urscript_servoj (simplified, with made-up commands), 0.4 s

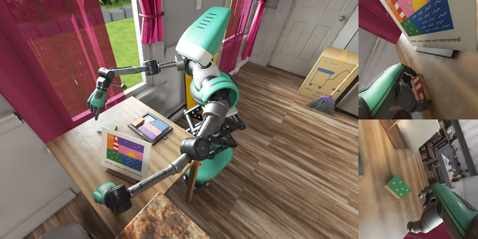R joints 96 8 -59 59 66 -69 -33, 710 43 887, 31 -12 -94, 33 94 -2, 47, tips 15 4 125, 15 89 126, 7 44 74, -10 40 66, -21 39 59. L joints 81 49 -23 39 78 -88 -91, 648 517 822, 23 13 -96, -44 90 1, 45, tips 15 -7 125, 15 -91 126, 6 -44 66, -10 -41 59, -21 -40 53. Torso joints 123. Base. Camera 463 811 1532, -19 -69 -70, -97 24 3
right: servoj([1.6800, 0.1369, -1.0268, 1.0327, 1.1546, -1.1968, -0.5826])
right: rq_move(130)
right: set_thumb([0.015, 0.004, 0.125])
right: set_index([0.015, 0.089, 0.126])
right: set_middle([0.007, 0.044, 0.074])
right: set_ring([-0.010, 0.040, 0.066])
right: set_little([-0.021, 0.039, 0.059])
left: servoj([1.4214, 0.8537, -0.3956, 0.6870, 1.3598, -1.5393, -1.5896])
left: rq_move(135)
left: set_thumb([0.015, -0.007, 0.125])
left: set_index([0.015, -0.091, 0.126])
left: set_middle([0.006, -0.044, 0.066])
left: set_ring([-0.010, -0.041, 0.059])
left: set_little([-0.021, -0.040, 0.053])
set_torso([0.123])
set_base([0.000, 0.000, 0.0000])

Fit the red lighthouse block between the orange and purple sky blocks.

right: servoj([1.6795, 0.1383, -1.0269, 1.0363, 1.1542, -1.1975, -0.5806])
right: set_index([0.015, 0.090, 0.126])
right: set_middle([0.007, 0.043, 0.073])
right: set_little([-0.021, 0.039, 0.058])
left: servoj([1.5678, 0.8415, -0.4205, 0.6445, 1.3325, -1.6762, -1.6572])
left: rq_move(175)
left: set_thumb([0.016, -0.024, 0.124])
left: set_index([0.016, -0.074, 0.126])
left: set_middle([0.006, -0.044, 0.063])
left: set_ring([-0.010, -0.042, 0.057])
left: set_little([-0.021, -0.042, 0.051])
set_base([0.000, 0.000, 0.0002])
